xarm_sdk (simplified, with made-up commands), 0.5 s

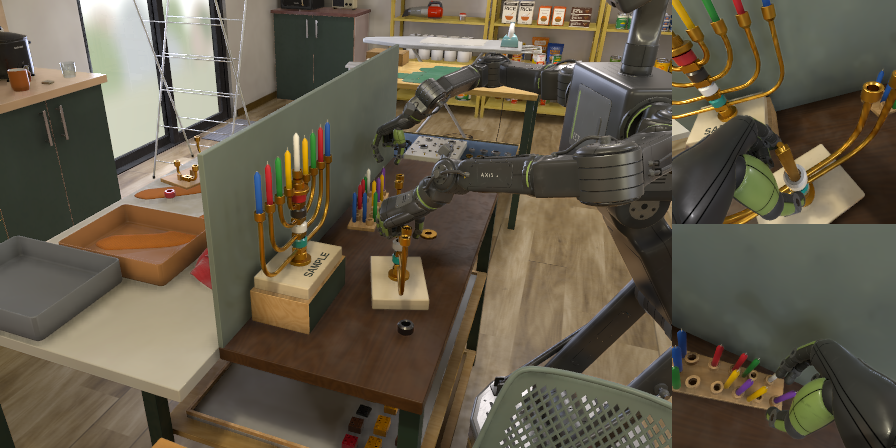R 503 -336 969, 3 7 -100, 86 -50 -1, 37, tips 15 21 124, 24 73 125, 7 73 126, -10 41 66, -22 39 59. L 527 113 964, -10 -37 -92, -97 23 1, 37, tips 15 -11 124, 15 -82 125, 6 -44 74, -10 -41 64, -22 -40 58. Base. Camera 693 1225 1542, -2 -89 -45, -100 2 0
right.set_servo_cartesian([503.3, -336.0, 969.1, -179.3, -4.4, 59.7])
right.set_gripper_position(327)
right.move_thumb(15.1, 20.8, 124.3)
right.move_index(23.9, 72.6, 125.3)
right.move_middle(6.5, 72.7, 125.6)
right.move_ring(-9.6, 40.7, 65.8)
right.move_little(-21.5, 39.2, 59.5)
left.set_servo_cartesian([527.0, 113.4, 964.0, 179.4, -22.8, -102.9])
left.set_gripper_position(329)
left.move_thumb(14.7, -10.9, 124.2)
left.move_index(14.7, -82.5, 125.4)
left.move_middle(5.9, -43.5, 74.0)
left.move_ring(-10.0, -41.0, 64.5)
left.move_little(-21.7, -39.6, 58.4)
base.move(0.0, 0.0, 0.0)

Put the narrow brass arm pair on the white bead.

right.set_servo_cartesian([503.6, -336.1, 970.3, -179.4, -4.5, 59.7])
right.move_thumb(15.2, 20.6, 124.3)
right.move_index(23.9, 72.7, 125.2)
right.move_little(-21.3, 39.2, 59.6)
left.set_servo_cartesian([544.5, 106.3, 1056.0, 180.0, -22.5, -85.2])
left.move_thumb(14.6, -11.0, 124.2)
left.move_index(14.8, -83.4, 125.4)
left.move_middle(5.7, -43.5, 74.2)
left.move_ring(-10.0, -40.0, 65.5)
left.move_little(-21.4, -38.6, 59.8)
base.move(0.1, 0.0, 0.0)
